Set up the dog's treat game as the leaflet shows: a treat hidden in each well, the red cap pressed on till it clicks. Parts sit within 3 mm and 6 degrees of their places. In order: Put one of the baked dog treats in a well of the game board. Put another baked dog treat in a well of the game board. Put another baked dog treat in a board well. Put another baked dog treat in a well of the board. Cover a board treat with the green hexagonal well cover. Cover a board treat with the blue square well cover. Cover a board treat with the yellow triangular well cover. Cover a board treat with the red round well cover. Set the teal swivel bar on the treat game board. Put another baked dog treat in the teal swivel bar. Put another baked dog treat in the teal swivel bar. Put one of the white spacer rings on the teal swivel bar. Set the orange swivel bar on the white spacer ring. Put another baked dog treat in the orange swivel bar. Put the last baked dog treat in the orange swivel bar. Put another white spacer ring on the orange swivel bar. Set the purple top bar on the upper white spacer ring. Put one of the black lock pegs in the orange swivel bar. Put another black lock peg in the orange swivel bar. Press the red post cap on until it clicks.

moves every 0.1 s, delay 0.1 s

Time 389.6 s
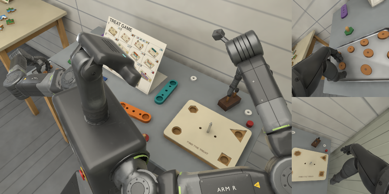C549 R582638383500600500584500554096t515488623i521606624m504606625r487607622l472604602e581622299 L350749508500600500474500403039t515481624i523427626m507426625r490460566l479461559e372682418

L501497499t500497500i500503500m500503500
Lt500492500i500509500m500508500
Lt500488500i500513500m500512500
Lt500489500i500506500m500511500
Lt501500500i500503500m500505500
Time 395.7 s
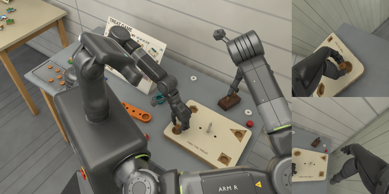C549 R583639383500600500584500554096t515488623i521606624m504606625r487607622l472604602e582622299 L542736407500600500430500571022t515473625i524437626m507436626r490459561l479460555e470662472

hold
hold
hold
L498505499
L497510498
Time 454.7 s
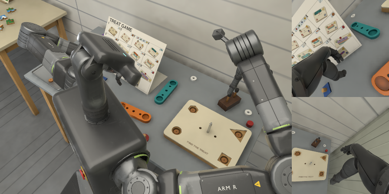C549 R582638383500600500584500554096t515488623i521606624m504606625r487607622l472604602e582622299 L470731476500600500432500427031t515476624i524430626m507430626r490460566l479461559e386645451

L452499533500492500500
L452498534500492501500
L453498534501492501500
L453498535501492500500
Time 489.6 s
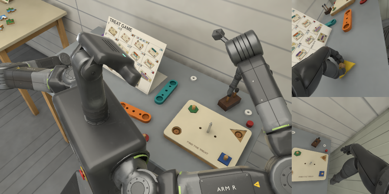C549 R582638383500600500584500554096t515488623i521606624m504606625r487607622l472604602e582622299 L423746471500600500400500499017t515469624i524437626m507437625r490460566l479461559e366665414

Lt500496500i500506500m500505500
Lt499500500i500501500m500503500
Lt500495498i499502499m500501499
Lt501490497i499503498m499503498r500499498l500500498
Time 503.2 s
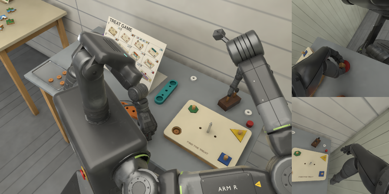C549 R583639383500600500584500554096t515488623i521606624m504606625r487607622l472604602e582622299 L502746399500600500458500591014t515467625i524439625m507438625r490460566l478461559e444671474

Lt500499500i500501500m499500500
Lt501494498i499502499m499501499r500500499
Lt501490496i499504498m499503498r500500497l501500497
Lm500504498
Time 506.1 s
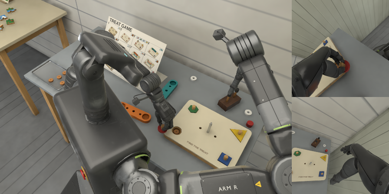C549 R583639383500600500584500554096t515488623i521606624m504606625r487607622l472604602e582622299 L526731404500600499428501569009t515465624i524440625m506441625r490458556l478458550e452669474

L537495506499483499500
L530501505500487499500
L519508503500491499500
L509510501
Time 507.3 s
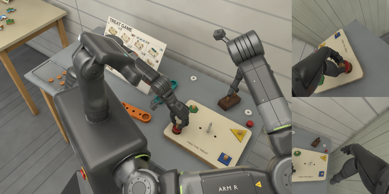C549 R583639383500600500584500554096t515488623i521606624m504606625r487607622l472604602e582622299 L541735406502600497414503550009t514465625i523441626m506442625r490457556l478458550e462673472

L499511500
L499508499t502491497i499506498
L499507499
L499504500
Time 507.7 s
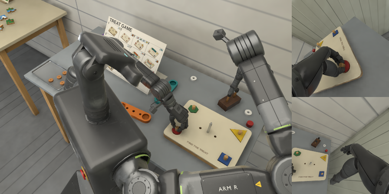C549 R583639383500600500584500554096t515488623i521606624m504606625r487607622l472604602e582622299 L541740407502600497414503550009t514466625i523441625m506442625r490457556l478458550e462676471

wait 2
Lt501496499i499503499m500501499
Lt500501500i500501500m500501500
Li500499500m500499500
Lt500502500i500498500m500498500
Lt500502500i500498500m500497500
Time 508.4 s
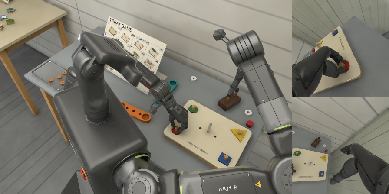C549 R583639383500600500584500554096t515488623i521606624m504606625r487607622l472604602e582622299 L541740407502600497414503550012t514467625i524440626m506441625r490457556l478458550e462676471

Lt500503500i500497500m500497500
Lt501507500i500493500m500493500r500501504l500501503
Li500494500
Lt501504500i500497500r500502507l501502506
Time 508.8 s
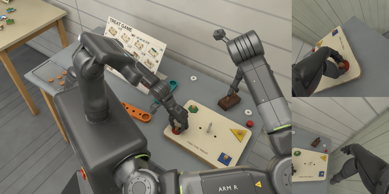C549 R583639383500600500584500554096t515488623i521606624m504606625r487607622l472604602e582622299 L541741407502600497414503550022t514471625i524434626m506435625r490458558l478459552e461676471

Ll500501503
Lr499500503
Lr500500502l500500502
Lr500500502
hold
Ll500500502
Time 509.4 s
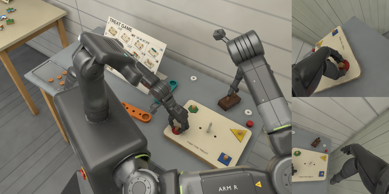C549 R583639383500600500584500554096t515488623i521606624m504606625r487607622l472604602e582622299 L541740407502600497414503550026t515474625i524433626m506432625r490459565l478460557e461676471

Lr500501501
hold
L499497499t500502500i500498500m501498501l501501501
L499487499t500507500i500492500m501492501
L500476501500498500500t500513500i500487500m500487500
L500475506500491500500t500517500i500483500m500484500
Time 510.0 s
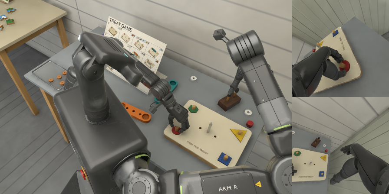C549 R583639383500600500584500554096t515488623i521606624m504606625r487607622l472604602e582622299 L541738407502600497414503550035t515478625i524428626m507428626r490460566l479461560e461676471

L499480511499485500500t500514500i500487500m500487500
L498488514499481501500m500492500
L499493516500480501500e493500501
L500496515500479501500e495501501
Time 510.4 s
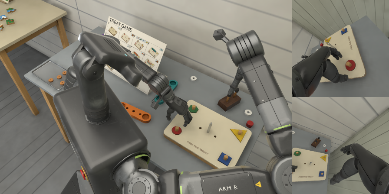C549 R583639383500600500584500554096t515488623i521606624m504606625r487607622l472604602e582622299 L541731411501600496405502531066t515493625i524413626m506413626r490460566l479461560e458674472

L500496515501479500500
L499497515500479501500
L499497515500479501500
L499498515500479501500
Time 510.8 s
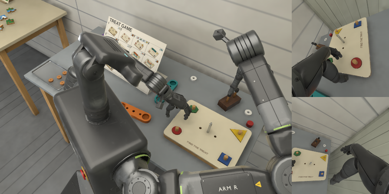C549 R583639383500600500584500554096t515488623i521606624m504606625r487607622l472604602e582622299 L541730418501600497400501502067t515494625i524413626m506412626r490460566l479461560e456675472

L499499515501480500500
L499499515501480501500
L500499515500480501500
L500499515500479501500
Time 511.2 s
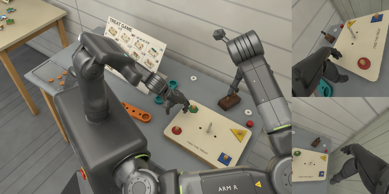C549 R583639383500600500584500554096t515488623i521606624m504606625r487607622l472604602e582622299 L541729424501600497403500474067t515494625i524413626m506412626r490460566l479461560e456677471

L499500515501479500500
L499499515501479500500e507502498
L499499515500480501500
L499500515500480501500
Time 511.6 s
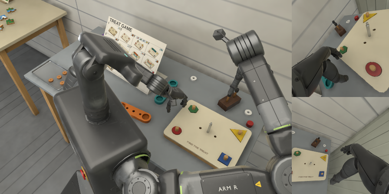C549 R583639383500600500584500554096t515488623i521606624m504606625r487607622l472604602e582622299 L540730431501600498415500447067t515494625i524413626m506412626r490460566l479461560e458679470

L500500515500479501500
L500500515501479501500
L499499516501479501500
L499500515501480500500
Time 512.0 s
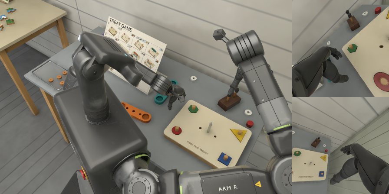C549 R583639383500600500584500554096t515488623i521606624m504606625r487607622l472604602e582622299 L540730437501600498434499425067t515494625i524413626m506412626r490460566l479461560e461681469

L499500515500480500500
L499500515500480500500
L499499515501479501500e510501497
L499499515501479501500
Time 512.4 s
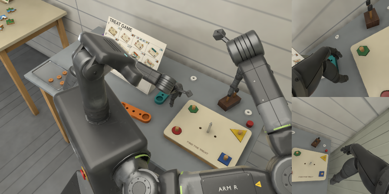C549 R583639383500600500584500554096t515488623i521606624m504606625r487607622l472604602e582622299 L540730443501600498457499410067t515494625i524413626m506412626r490460566l479461560e464683468

L500499515501480501500
L499500515500480500500
L499499515500479500500
L499499516500479500500
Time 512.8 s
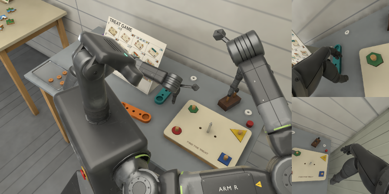C549 R583639383500600500584500554096t515488623i521606624m504606625r487607622l472604602e582622299 L540731450501600499485499401067t515494625i524413626m506412626r490460566l479461560e467684466

L499500516501479501500e511496498
L499500515501480501500e512488501
L500499515501480500500e513483503
L499499515500479500500e512482503
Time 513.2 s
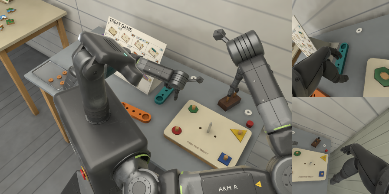C549 R583639383500600500584500554096t515488623i521606624m504606625r487607622l472604602e582622299 L540731456500600499514499401067t515494625i524413626m506412626r490460566l479461560e471683465

L499499515500479500500e512482502
L499499516500480500500e512482501
L499500516500480500500e512483500
L499499516500479501500e511482500
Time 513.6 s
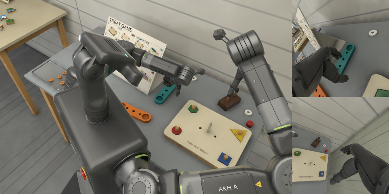C549 R583639383500600500584500554096t515488623i521606624m504606625r487607622l472604602e581622299 L540731463500600500541499409067t515494625i524413626m506412626r490460566l479461560e476676466

L500499515500479501500e514483498
L500499515500480500500e513484498
L499499515500480500500e511484498
L498499515501480500500e511486497
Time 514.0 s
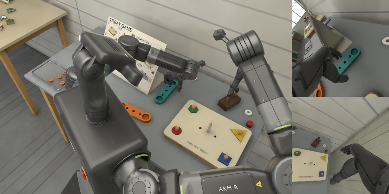C549 R583639383500600500584500554096t515488623i521606624m504606625r487607622l472604602e582622299 L540731469500600500566500425067t515494625i524413626m506412626r490460566l479461560e481669466

L499499513501482500500e511489496
L499499510500486500500e508495497
L499499507500490500500e504498498
L499499504500494500500
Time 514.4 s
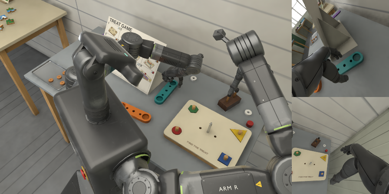C549 R583639383500600500584500554096t515488623i521606624m504606625r487607622l472604602e582622299 L539732474500600500581500442067t515494625i524413626m506412626r490460566l479461560e485665465

hold
hold
hold
L493507498
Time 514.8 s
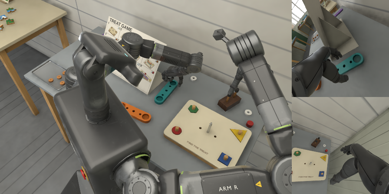C549 R583639383500600500584500554096t515488623i521606624m504606625r487607622l472604602e581622299 L539731475500600500583500445067t515494625i524413626m506412626r490460566l479461560e485665464

L487515498
L482524498500501500500
L482527498
L486527498
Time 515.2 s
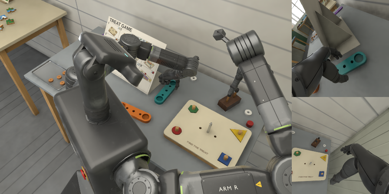C549 R583639383500600500584500554096t515488623i521606624m504606625r487607622l472604602e581622299 L534738475500600500583500444067t515494625i524413626m506412626r490460566l479461560e482667466

L494523499
L499516499
L500511499
L499505499
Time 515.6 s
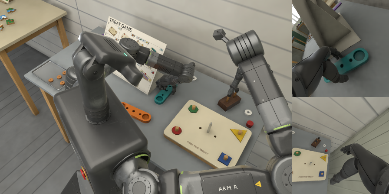C549 R583639383500600500584500554096t515488623i521606624m504606625r487607622l472604602e581622299 L532747474500600500583500444067t515494625i524413626m506412626r490460566l479461560e481673465

hold
hold
Lt500499500i500501500m500503500
Lt500493500i500506500m500508500
Lt500490500i500510500m500512500
